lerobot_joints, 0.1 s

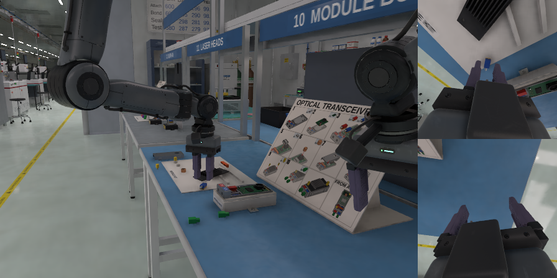R joints -28 35 -6 130 -63 -70 88, 258 -260 146, 26 -3 -97, 3 -100 4, 94. L joints -20 -2 12 104 -19 -84 37, 304 289 41, 0 -1 -100, 51 -86 0, 30. Torso joints 610. Base. Camera -209 -427 341, 58 78 -21, 80 -60 0
{"right_j1.pos": -28.1, "right_j2.pos": 34.9, "right_j3.pos": -6.4, "right_j4.pos": 129.8, "right_j5.pos": -62.8, "right_j6.pos": -69.5, "right_j7.pos": 88.3, "right_grip.pos": 100, "left_j1.pos": -19.5, "left_j2.pos": -2.5, "left_j3.pos": 12.1, "left_j4.pos": 103.6, "left_j5.pos": -18.8, "left_j6.pos": -83.7, "left_j7.pos": 37.2, "left_grip.pos": 32, "t1.pos": 610.4, "forward.pos": 0.0, "left.pos": 0.0, "turn_left.pos": 0.0}

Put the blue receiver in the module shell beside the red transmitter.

{"right_j1.pos": -28.1, "right_j2.pos": 34.9, "right_j3.pos": -6.4, "right_j4.pos": 129.8, "right_j5.pos": -62.8, "right_j6.pos": -69.5, "right_j7.pos": 88.3, "right_grip.pos": 100, "left_j1.pos": -19.8, "left_j2.pos": -1.0, "left_j3.pos": 10.3, "left_j4.pos": 103.0, "left_j5.pos": -17.8, "left_j6.pos": -83.0, "left_j7.pos": 38.5, "left_grip.pos": 32, "t1.pos": 610.4, "forward.pos": -0.1, "left.pos": 0.1, "turn_left.pos": 0.0}
